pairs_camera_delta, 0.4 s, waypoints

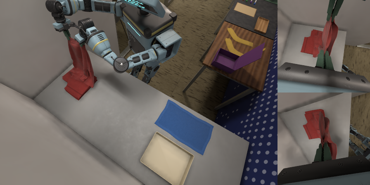R -536 -418 964, 1 62 79, 53 -67 52, 3. L -420 -354 928, -50 24 83, 54 -67 52, 4. Base. Camera 1907, 4 -43 -90

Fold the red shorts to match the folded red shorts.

R: position x=+1 y=-4 z=-6 rotation rx=-0.8 ry=-1.0 rz=+0.5 grip=+1 | L: position x=+2 y=-3 z=-5 rotation rx=-0.2 ry=-0.4 rz=+0.2 grip=-4 | base forward=+0 left=+0 turn_left=+0.0
